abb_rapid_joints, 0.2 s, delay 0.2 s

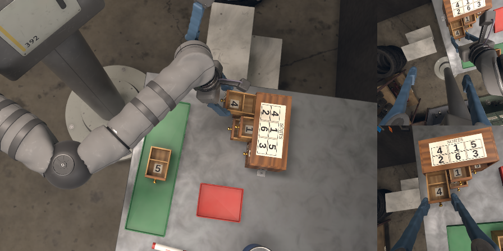R joints 82 -7 -90 85 -144 93 28, 488 226 934, 29 23 -93, 62 -79 0, 59. L joints 102 66 -70 130 -121 142 -155, 347 284 1139, 0 0 -100, 19 -98 0, 124. Camera 610 -40 1860, -15 15 -98, 69 72 0
T_ROB_R: MoveAbsJ [81.9,-7.2,-89.5,84.9,-143.9,93.4,27.6], vmax, fine, tool0;
T_ROB_R: g_MoveTo 58.7;
T_ROB_L: MoveAbsJ [102.0,65.6,-70.1,129.7,-120.6,141.7,-154.9], vmax, fine, tool0;
T_ROB_L: g_MoveTo 124.0;

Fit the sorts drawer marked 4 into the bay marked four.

T_ROB_R: MoveAbsJ [81.1,-6.7,-90.4,85.8,-146.1,90.2,30.3], vmax, fine, tool0;
T_ROB_R: g_MoveTo 49.1;
